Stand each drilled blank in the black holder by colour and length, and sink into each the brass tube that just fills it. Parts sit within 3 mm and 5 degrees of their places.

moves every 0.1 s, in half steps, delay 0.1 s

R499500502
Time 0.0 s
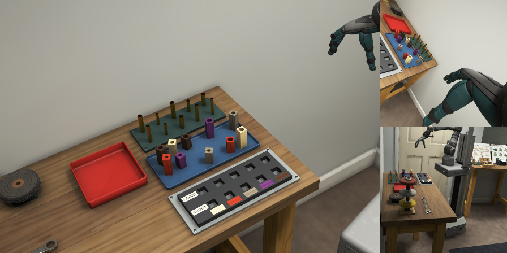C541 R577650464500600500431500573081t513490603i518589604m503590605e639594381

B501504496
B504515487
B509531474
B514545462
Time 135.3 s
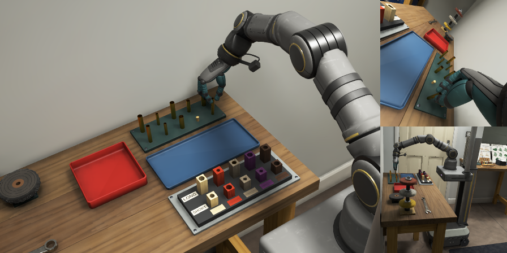C541 R500695495500600500402500481004t513529604i520546606m506546606e550623433

Rt500502499i500499499m499498499
hold
hold
Rm500500499
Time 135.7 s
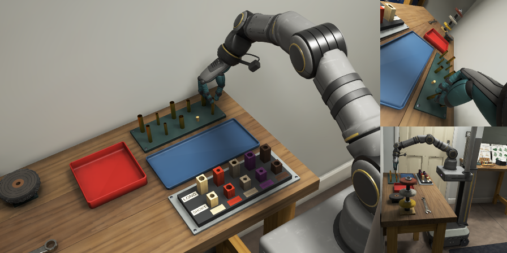C541 R500695495500600500402500481002t513530605i520544605m505544606e550623433

R500498500
R500484500
R501466496
R501438481500496500500
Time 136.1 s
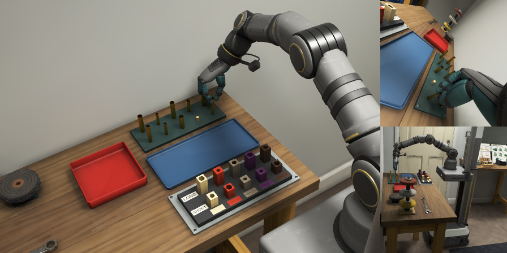C541 R500694495500600500402500481002t513530604i520545605m505544605e550622433

R501422460500490500500
R501424418500478500500
R502440384502470501500
R502458356501464503500
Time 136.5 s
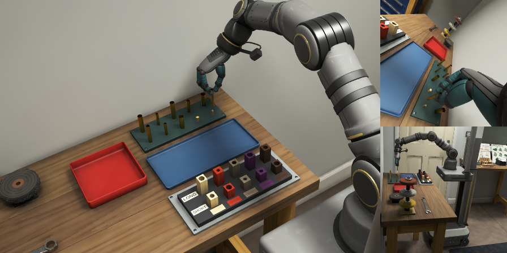C541 R500683489500600500403500476002t513530604i520545605m505544605e551613428

R503470348499462502500e516420414
R502478346499460502500
R501484347500460500500
R502490352500462500500
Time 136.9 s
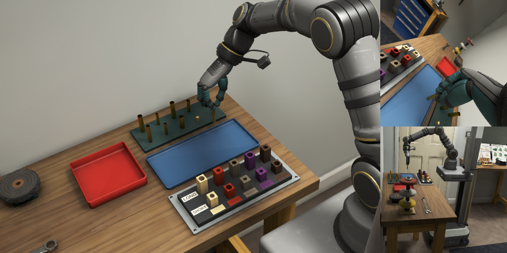C541 R500676460498600502412499452002t513530604i520545605m505544605e555596409

R503498359500464500500
R502506378497468501500
R500512403497474501500
R501518440497484501500
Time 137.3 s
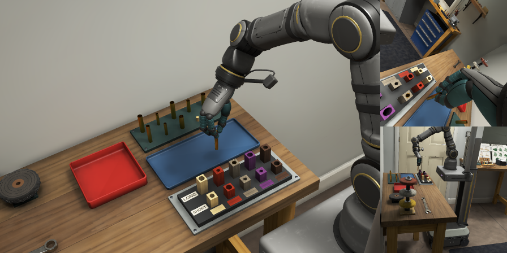C541 R500676436497600502424499435002t513530604i520545605m505544605e559590399

R501518470
R501514492
R501508498
hold
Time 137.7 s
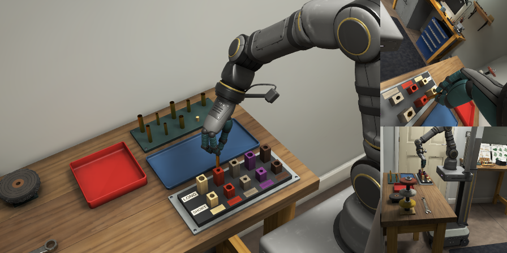C541 R500679430497600501427498431002t513530604i520545605m505544605e559590398

R502502501
R501502503
hold
hold
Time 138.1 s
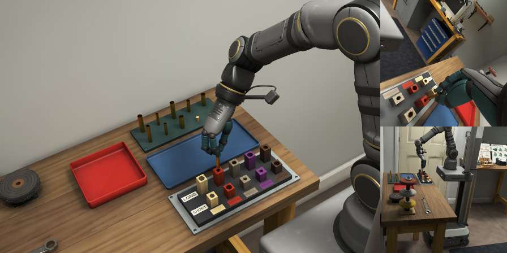C541 R500680430497600501427498431002t513530604i520545605m505544605e559590398

hold
hold
R497504501501500496500
R497506501503500493500
R497508501
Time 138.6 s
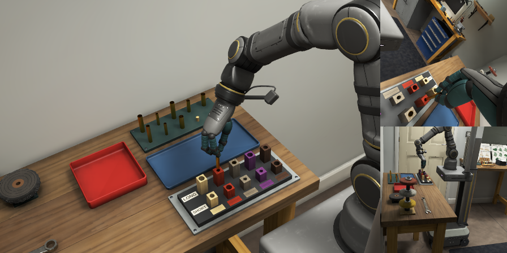C541 R500680430498600501427499431002t513530604i520545605m505544605e558590398

hold
R500504500
hold
hold
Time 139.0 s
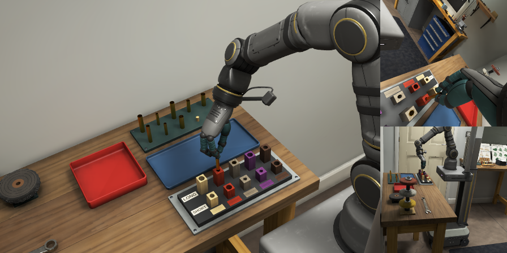C541 R500681430500600502427502431002t513530604i520545605m505544605e558590399

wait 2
R501502503
R502504501
R502508501
R502508501
